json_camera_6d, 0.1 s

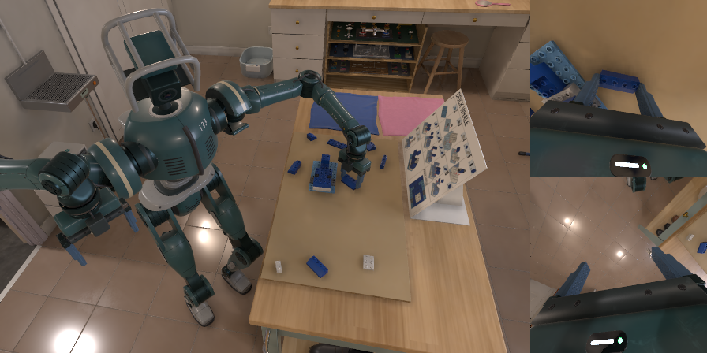R -337 141 770, 5 70 71, 74 -51 45, 110. L 320 12 1337, 4 70 71, 62 54 -57, 63. Base. Camera 1008, -5 -70 -71
{"right": {"position": [-0.337, 0.141, 0.770], "rotation": [-0.675, -0.501, 0.542, 0.736, -0.509, 0.447], "gripper": 0.110}, "left": {"position": [0.320, 0.012, 1.337], "rotation": [0.785, -0.466, 0.408, 0.618, 0.542, -0.569], "gripper": 0.063}, "base": [0.000, 0.000, 0.000]}

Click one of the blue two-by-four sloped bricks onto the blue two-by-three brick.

{"right": {"position": [-0.337, 0.141, 0.770], "rotation": [-0.675, -0.501, 0.542, 0.736, -0.509, 0.446], "gripper": 0.110}, "left": {"position": [0.319, 0.010, 1.335], "rotation": [0.790, -0.461, 0.403, 0.611, 0.546, -0.573], "gripper": 0.053}, "base": [0.000, 0.000, 0.000]}
